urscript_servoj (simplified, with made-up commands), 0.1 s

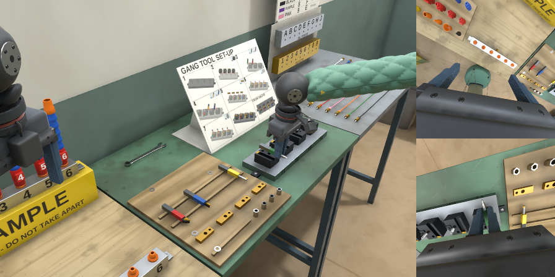R joints 54 101 -62 121 -91 76 -141, 512 -642 945, 6 -2 -100, 30 95 0, 11. L joints 107 28 -88 98 -74 98 -109, 744 6 1207, 0 0 -100, 0 -100 0, 110. Torso joints 641. Camera 350 267 1559, 33 -78 -53, -92 -40 0
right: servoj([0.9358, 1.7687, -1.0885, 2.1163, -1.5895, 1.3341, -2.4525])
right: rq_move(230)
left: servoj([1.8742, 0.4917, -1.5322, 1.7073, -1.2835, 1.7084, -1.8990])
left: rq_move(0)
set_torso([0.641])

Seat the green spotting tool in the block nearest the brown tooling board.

right: servoj([0.9305, 1.7695, -1.0936, 2.1187, -1.5967, 1.3222, -2.4494])
right: rq_move(239)
left: servoj([1.8750, 0.4930, -1.5317, 1.7101, -1.2832, 1.7083, -1.8978])
